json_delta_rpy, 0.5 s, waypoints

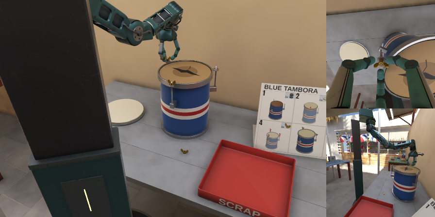R 480 -386 325, 0 0 -100, -96 -29 0, 31, tips 0 -24 152, 21 12 152, -21 12 152. Base. Camera -713 -146 831, 82 -14 -55, -20 -98 -4

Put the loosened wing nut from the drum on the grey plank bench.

{"arm": {"position": {"x": 1.3, "y": 0.2, "z": -1.0}, "rotation": {"roll": 0.0, "pitch": 0.0, "yaw": -1.5}, "grip": 0.17, "thumb": {"thumb_x": 0.0, "thumb_y": 2.7, "thumb_z": 0.1}, "index": {"index_x": -4.4, "index_y": -2.6, "index_z": 0.1}, "middle": {"middle_x": 2.6, "middle_y": -1.2, "middle_z": 0.2}}, "base": {"forward": -0.1, "left": 0.0, "turn_left": 0.0}}
